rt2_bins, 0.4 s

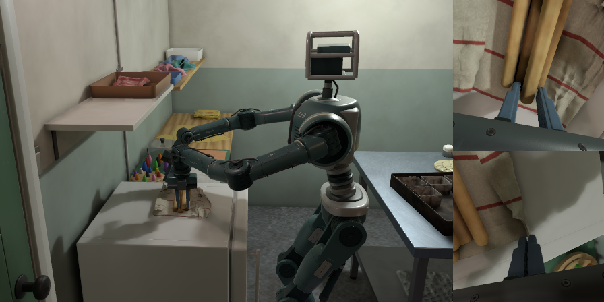R 684 -79 40, 39 19 -90, 92 4 40, 2. L 560 146 34, 0 0 -100, -98 -17 0, 25. Base. Camera 203 1672 773, 12 -94 -32, -99 -12 0

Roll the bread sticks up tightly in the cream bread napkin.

0 128 128 128 128 128 128 245 128 128 130 128 128 128 178 128 128 128
